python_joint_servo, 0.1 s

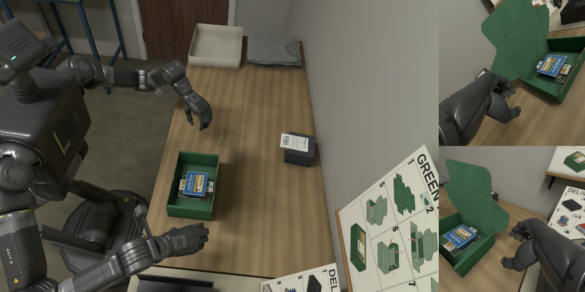R joints 37 51 -16 106 78 -67 21, 508 -234 964, 0 52 -85, 96 24 14, 54, tips 15 13 124, 21 81 125, 4 81 126, -13 82 122, -27 84 109. L joints 41 41 -19 120 57 -88 14, 469 196 960, 6 -10 -99, -87 48 -10, 32, tips 15 -23 124, 21 -70 125, 4 -70 125, -13 -71 122, -27 -73 109. Torso joints 264. Base. Camera 602 -581 1822, -3 62 -78, 99 10 4
right.servo_j([0.640, 0.893, -0.288, 1.849, 1.363, -1.164, 0.361])
right.gripper.move(0.054)
right.move_thumb(0.015, 0.013, 0.124)
right.move_index(0.021, 0.081, 0.125)
right.move_middle(0.004, 0.081, 0.126)
right.move_ring(-0.013, 0.082, 0.122)
right.move_little(-0.027, 0.084, 0.109)
left.servo_j([0.713, 0.722, -0.332, 2.101, 0.995, -1.541, 0.251])
left.gripper.move(0.032)
left.move_thumb(0.015, -0.023, 0.124)
left.move_index(0.021, -0.070, 0.125)
left.move_middle(0.004, -0.070, 0.125)
left.move_ring(-0.013, -0.071, 0.122)
left.move_little(-0.027, -0.073, 0.109)
torso.move(0.264)
base.move(0.000, 0.000, 0.000)

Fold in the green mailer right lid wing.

right.servo_j([0.674, 0.782, -0.277, 1.643, 1.410, -1.122, 0.479])
right.gripper.move(0.053)
right.move_thumb(0.015, 0.012, 0.124)
left.servo_j([0.776, 0.595, -0.467, 2.156, 0.945, -1.630, 0.376])
left.move_index(0.021, -0.071, 0.125)
left.move_middle(0.004, -0.071, 0.125)
